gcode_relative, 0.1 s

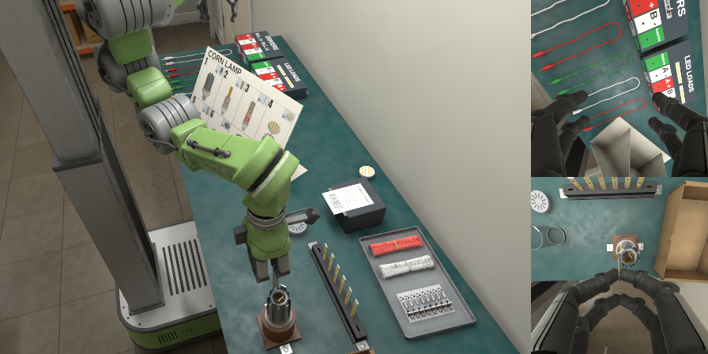R 217 -553 1015, 0 0 -100, 0 -100 0, 0, tips 18 -6 146, 18 6 146, -18 5 145, -18 -5 145. L 370 437 1039, 8 -7 -99, 92 -39 10, 80, tips 18 48 147, 18 -48 147, -18 -48 147, -18 48 147. Base. Camera 100 -925 1656, 21 66 -72, 95 -31 -1

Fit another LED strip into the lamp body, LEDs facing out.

T1 G91 G1 X0.1 Y0.0 Z-7.1
T2 G91 G1 X0.0 Y0.0 Z0.0 A0.0 B0.0 C0.0 S80.2
